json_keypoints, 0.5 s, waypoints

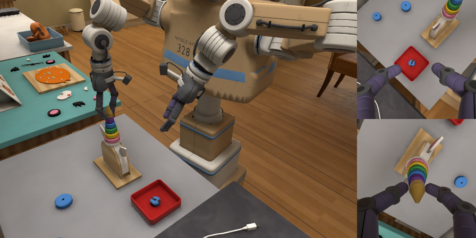R 438 -91 245, -1 0 -100, 91 41 -1, 23, tips 0 -20 146, 0 20 146. L 420 139 306, 29 -41 -87, -81 -58 1, 43, tips 0 30 146, 0 -30 146. Base. Camera 858 548 704, -64 -54 -55, -65 76 1
{"right": {"points": [438.4, -91.0, 364.6, 418.0, -100.2, 244.7, 457.4, -82.5, 244.5], "thumb": [0.0, -19.9, 145.8], "index": [0.0, 19.9, 146.5]}, "left": {"points": [385.8, 187.3, 410.5, 394.4, 120.1, 306.6, 445.9, 157.0, 306.2], "thumb": [0.0, 30.2, 145.8], "index": [0.0, -29.7, 146.4]}, "base": [0.0, 0.0, 0.000]}

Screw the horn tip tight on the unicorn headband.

{"right": {"points": [437.2, -90.5, 366.0, 431.3, -121.2, 246.2, 442.9, -61.1, 245.9], "thumb": [0.0, -29.2, 145.9], "index": [0.0, 28.6, 146.6]}, "left": {"points": [385.7, 187.2, 410.6, 394.3, 119.9, 306.6, 445.8, 156.9, 306.2], "index": [0.0, -30.6, 146.4]}, "base": [0.1, 0.0, 0.000]}
